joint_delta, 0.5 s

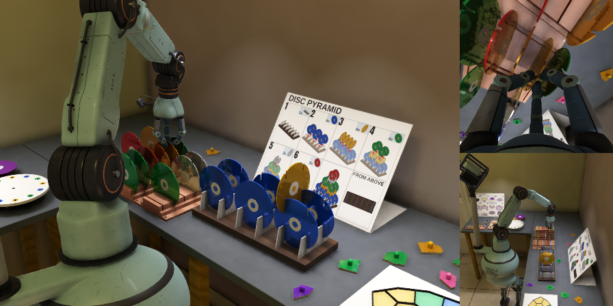R joints 45 23 99 12 51 23, 355 -347 122, 5 3 -100, 24 -97 -1, 9, tips 0 -12 147, 11 7 147, -11 7 146. Torso joints 257. Base. Camera -989 232 687, 79 -47 -38, -51 -86 1

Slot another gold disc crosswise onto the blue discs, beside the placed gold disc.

R499505503502492498494t500501499i499499499m506495500
